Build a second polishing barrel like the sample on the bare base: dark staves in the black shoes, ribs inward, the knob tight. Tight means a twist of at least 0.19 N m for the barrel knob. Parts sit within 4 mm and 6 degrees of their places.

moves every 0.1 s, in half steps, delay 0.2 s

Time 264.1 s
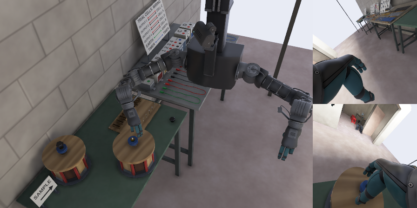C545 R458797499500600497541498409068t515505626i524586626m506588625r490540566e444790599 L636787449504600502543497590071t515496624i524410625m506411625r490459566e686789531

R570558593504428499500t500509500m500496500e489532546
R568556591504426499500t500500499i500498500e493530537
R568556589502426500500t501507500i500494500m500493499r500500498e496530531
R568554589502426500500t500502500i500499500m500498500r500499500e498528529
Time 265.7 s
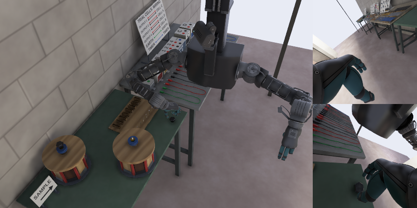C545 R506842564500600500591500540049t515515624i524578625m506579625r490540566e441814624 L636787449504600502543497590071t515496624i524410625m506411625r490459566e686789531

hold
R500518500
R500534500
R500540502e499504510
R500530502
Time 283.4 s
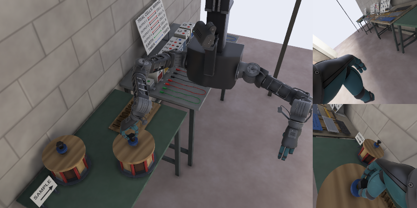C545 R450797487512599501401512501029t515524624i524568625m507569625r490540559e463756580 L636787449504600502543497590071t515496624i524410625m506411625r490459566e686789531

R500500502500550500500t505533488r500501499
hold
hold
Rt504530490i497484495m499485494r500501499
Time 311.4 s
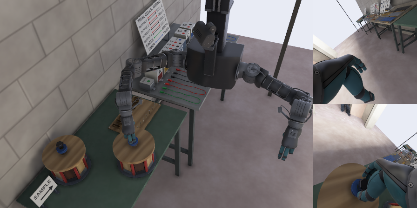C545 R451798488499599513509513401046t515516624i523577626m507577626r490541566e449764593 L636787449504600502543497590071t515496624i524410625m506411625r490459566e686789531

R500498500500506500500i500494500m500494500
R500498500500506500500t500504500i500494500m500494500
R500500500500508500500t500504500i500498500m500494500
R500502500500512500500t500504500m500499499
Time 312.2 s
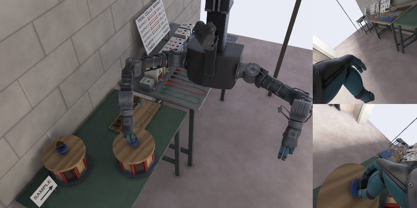C545 R451798488501599513490513401032t515523624i524569626m506570626r490541565e449763594 L636787449504600502543497590071t515496624i524410625m506411625r490459566e686789531

R498500500500608500500t504532488i498481494m499481493r500500497e530468473
R498500500502610500500r500500497
R498500502502610502500
R498500502502610502500m499482493r500500497e562490438
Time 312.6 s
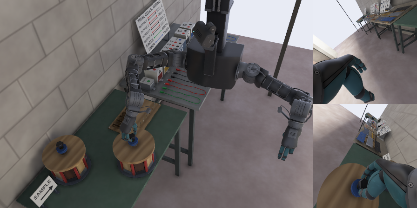C545 R450798487509599509430513430029t515524624i524568626m506569625r490541562e452757593 L636787449504600502543497590071t515496624i524410625m506411625r490459566e686789531

R498500502500610500500
R498500502500608500500t504533488r500501497
R500500502502594500500
R502500502502574500500
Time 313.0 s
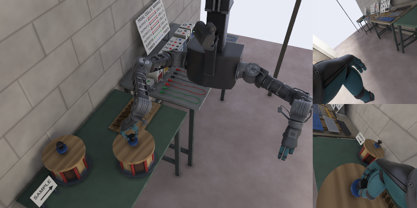C545 R450798487512599502401512489029t515524624i525568625m506568625r490541559e464755581 L636787449504600502543497590071t515496624i524410625m506411625r490459566e686789531

R502500502500544500500r499501499
hold
hold
hold
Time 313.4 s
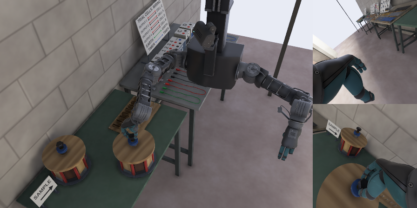C545 R449798488511599495410512542029t515524624i525568625m506568625r490542556e477759570 L636787449504600502543497590071t515496624i524410625m506411625r490459566e686789531

R502500500500498500500t502517496i498491498m500491497
R502500500500496500500t499500500i500499500m500499500
R502500500500492500500t500498500i500502500m500502500
R502500498500486498500t500496500i500504500m500504500e489488510
R502500498500466498500t500492499i500509499m500509499r500499502
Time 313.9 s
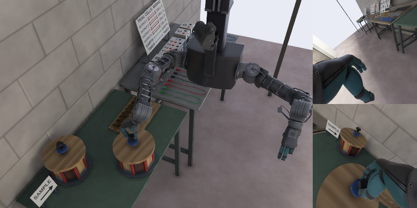C545 R449798488511599495409511541031t515523624i524568626m506569626r489542556e477759570 L635787449504600502543497590071t515496624i524410625m506411625r490459566e686789531

R500500498500442500500t500493500i499508499m500509499r500499505
R498500498500414500500t500496500m500504500r501498506
R500500500500396500500t500500501i500501500r501499506e424484572
R502498500500386498500t500501500r500499505
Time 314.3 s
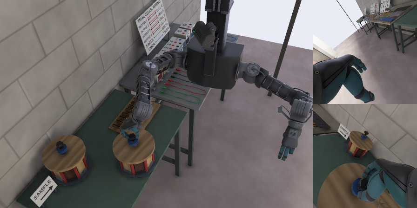C545 R450798487512599497404512525043t515517624i524575625m506576625r489542557e471756575 L636787449504600502543497590071t515496624i524410625m506411625r490459566e686789531

R504500499500384498500i500499500
R502500498500384498500e446518556
R502500500500384498500r500500501
R502498500498386498500
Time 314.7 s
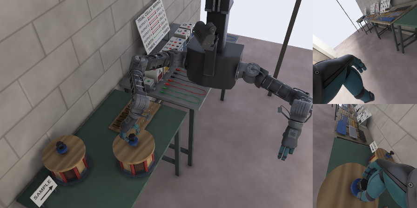C545 R450798488510599508417513446047t515516624i524578625m506578625r490540565e456755588 L636787449504600502543497590071t515496624i524410625m506411625r490459566e686789531

R502500500498390498500
R500500500498404498500e492528499
R500500500500420498500
R500500500500450500500
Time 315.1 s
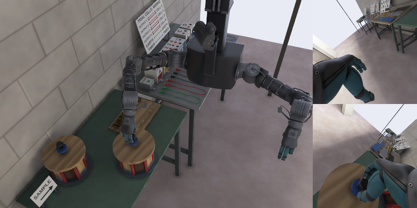C545 R451798488502599513481513403047t515516624i524578625m506578625r490540566e449761595 L636787449504600502543497590071t515496624i524410625m506411625r490459566e686789531

hold
hold
hold
R500500500500502500500t500505500i500495500m500495500
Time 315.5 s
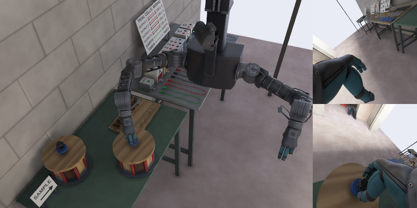C545 R451798488497599513519513403047t515516624i524578625m506578625r490540566e450764593 L636787449504600502543497590071t515496624i524410625m506411625r490459566e686789531

R500500500500504500500
R500500500500506500500m500495500
R500500500500506500500t500503500i500496500m500495500
R500500500500508500500t500503500i500496500m500495500
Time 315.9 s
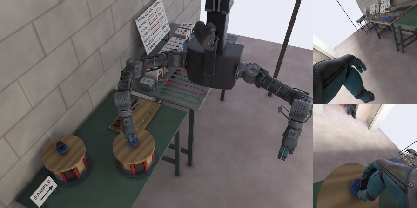C545 R451798488498599513518513402040t515519624i524574625m506574625r490540566e450764593 L636787449504600502543497590071t515496624i524410625m506411625r490459566e686789531

R498500500500512500500t500503500m500495500
R498500500500534500500t500504500i500496500m500500499
R498500500500560500500t501506499i500498500m500496498
R498500500500586500500t502518495i499492498m499489496r500500498e505468507
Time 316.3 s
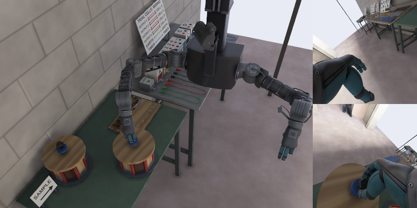C545 R451798488499599513510513401033t515522624i524570625m507570626r490540566e449764593 L636787449504600502543497590071t515496624i524410625m506411625r490459566e686789531

R498500500500602500500t504529490i498486496m499483494r500500497
R498500500500612500500t504531489i498484495m499482493
R496500501500616500500t503531489i498483495m499481493r500500497e539470462
R496500501500618502500r500500497
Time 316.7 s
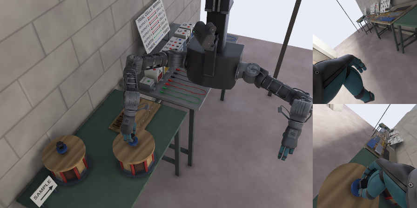C545 R450798488505599512459513410030t515525624i524569625m506570625r490540564e450759594 L636787449504600502543497590071t515496624i524410625m506411625r490459566e686789531

R496500501502618502500
R498500502502618500500t503532488i498485495r500501497e574500429
R498500502500616500500
R501500504500602502500
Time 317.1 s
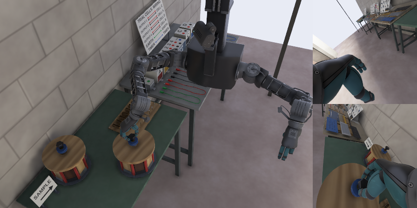C545 R450798487512599503403513478029t515524624i524568625m506569625r490540561e460755585 L636787449504600502543497590071t515496624i524410625m506411625r490459566e686789531

R500500502500582502500i498485496r500501497
R500500502500548500500
R500500502500518500500
R500500500r500501499
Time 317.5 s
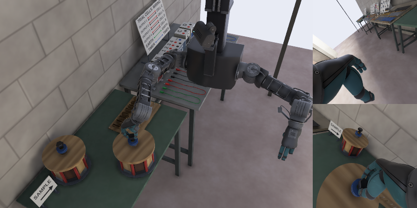C545 R449798487511599495410512543029t515525624i524569625m506569625r490542557e476758570 L636787449504600502543497590071t515496624i524410625m506411625r490459566e686789531

hold
hold
R500500500500498500500t502526492i498487497m500486495
R500500500500496500500t500510498i499495499m500494499
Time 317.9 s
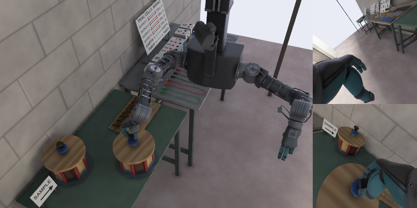C545 R449798488511599495412512546029t516525624i524569625m506569625r490543556e479760568 L636787449504600502543497590071t515496624i524410625m506411625r490459566e686789531

R500500500500494500500t500499500i500501500m500501500
R500500500500488500500t500497500i500503500m500503500
R500500498500466498500t500496500i500505500m500505500e464478530
R500500498500440498500t499492500i500508500m500508500r500498504
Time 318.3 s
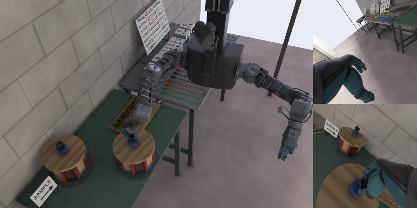C545 R449798488510599495410511543033t516523624i524570625m506570626r490543556e478759569 L636787449504600502543497590071t515496624i524410625m506411625r490459566e686789531

R500500500500414500500t499494500m500506500r500497506
R502500500500396500500i500502500r500498508
R502500498500388498500e426494571
R502498498500386498500i500499500r500500504
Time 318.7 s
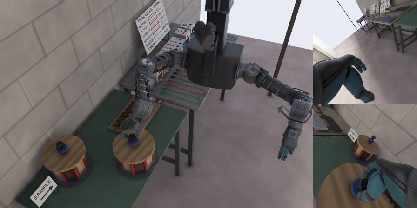C545 R450798487512599500401512507046t515516624i524578625m506577626r490541559e468755577 L636787449504600502543497590071t515496624i524410625m506411625r490459566e686789531

R504498499500386498500t500501500m500499500
R504500499500386498500e454524547
R502500500498388498500
R500500500498392498500
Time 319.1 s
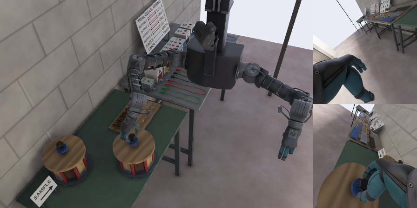C545 R451798488508599511433513427047t515516624i524577625m506578626r490540565e454756590 L636787449504600502543497590071t515496624i524410625m506411625r490459566e686789531

R500502500500404498500
R500502500500422498500e499522492
R502500500498452500500
R500500500498480500500
